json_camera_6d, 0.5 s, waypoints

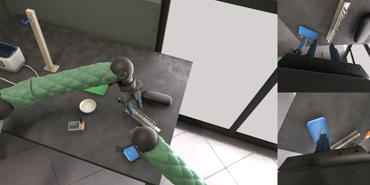R -12 223 995, -15 31 94, -53 -83 19, 0. L -14 70 1003, 24 76 61, 66 -59 48, 40. Camera 993, 5 -59 -80
{"right": {"position": [-0.012, 0.223, 0.995], "rotation": [-0.836, 0.465, -0.291, -0.526, -0.829, 0.187], "gripper": 0.000}, "left": {"position": [-0.014, 0.070, 1.003], "rotation": [-0.715, -0.284, 0.638, 0.657, -0.585, 0.475], "gripper": 0.040}}

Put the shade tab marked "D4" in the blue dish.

{"right": {"position": [-0.014, 0.231, 1.006], "rotation": [-0.836, 0.464, -0.293, -0.526, -0.829, 0.191], "gripper": 0.000}, "left": {"position": [-0.014, 0.070, 1.003], "rotation": [-0.715, -0.285, 0.639, 0.657, -0.585, 0.475], "gripper": 0.040}}
